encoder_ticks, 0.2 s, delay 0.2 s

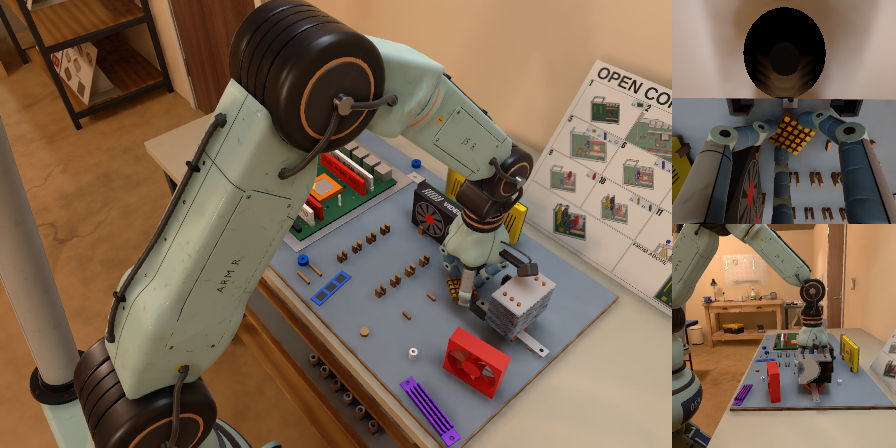R joints 5 22 104 1 44 -156, 460 -41 26, 0 0 -100, -87 49 0, 32, tips 0 -17 145, 26 12 147, -25 10 147. Torso joints 208. Base. Camera -29 -344 726, 42 56 -71, 78 -63 -4
2104,2296,3231,2061,2546,271,32,0,-17,145,26,12,147,-25,10,147,208,0,0,2048

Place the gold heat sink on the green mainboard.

2104,2289,3230,2061,2555,271,17,0,-14,143,12,7,142,-10,7,142,208,0,0,2048
